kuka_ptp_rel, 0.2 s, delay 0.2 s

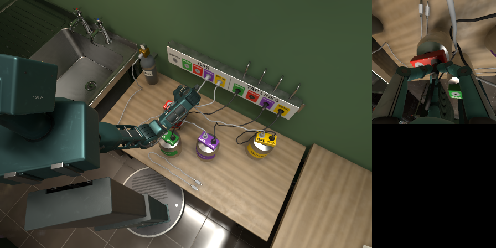R joints 63 24 87 46 -95 136, 365 -326 248, 10 27 -96, -99 6 -9, 11, tips 0 -12 149, 14 8 150, -12 7 150. Torso joints 822. Base. Camera -214 -284 1293, 40 -6 -91, -19 -98 -2

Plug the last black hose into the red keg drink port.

PTP_REL {A1 -0.17, A2 0.00, A3 -1.89, A4 -0.14, A5 1.38, A6 -1.19}
GRIP(45.9)
